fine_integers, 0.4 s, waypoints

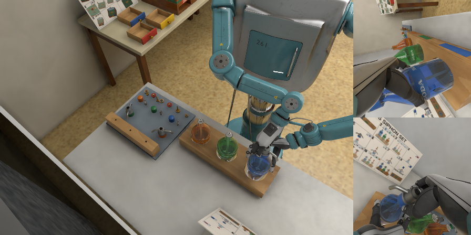R 443 112 988, 1 -2 -100, 92 -40 2, 30, tips 17 23 124, 24 71 125, 6 65 124. L 440 121 884, 81 -15 -57, 18 98 0, 89, tips 16 6 125, 20 -99 126, 4 -98 126. Base. Camera 970 132 1896, -46 -35 -82, -50 86 -9
44267,11172,98772,26035,17114,-12,3008,1740,2294,12362,2365,7126,12547,621,6480,12378,43992,12074,88434,1917,21733,-1038,8948,1577,572,12497,2020,-9947,12585,398,-9804,12604,0,0,0

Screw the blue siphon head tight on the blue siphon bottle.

44338,11298,98778,26108,17001,25,3063,1746,2189,12364,2371,7238,12535,603,6571,12374,43884,11943,88319,1850,21753,-943,7501,1462,-1448,12794,2019,-8848,12885,474,-8676,12651,-21,-20,-1
